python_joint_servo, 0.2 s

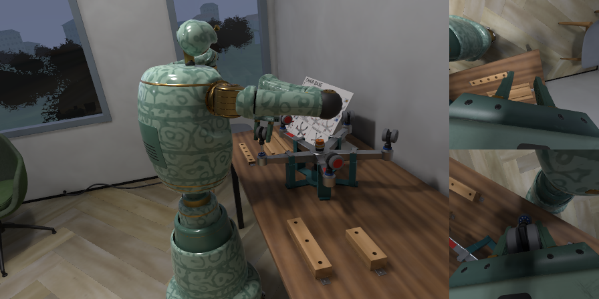R joints 87 47 -83 141 147 -123 123, 250 -179 245, -33 -9 -94, -26 96 0, 47. L joints 91 76 -71 103 135 -126 16, 444 436 302, 1 0 -100, 82 57 1, 42. Torso joints 300. Base. Camera -489 -1058 737, 49 77 -41, 81 -58 -13
right.servo_j([1.524, 0.814, -1.442, 2.453, 2.564, -2.147, 2.149])
right.gripper.move(0.047)
left.servo_j([1.581, 1.329, -1.238, 1.803, 2.351, -2.193, 0.282])
left.gripper.move(0.042)
torso.move(0.300)
base.move(0.000, 0.000, 0.000)

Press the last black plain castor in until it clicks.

right.servo_j([1.521, 0.819, -1.451, 2.470, 2.554, -2.144, 2.160])
right.gripper.move(0.036)
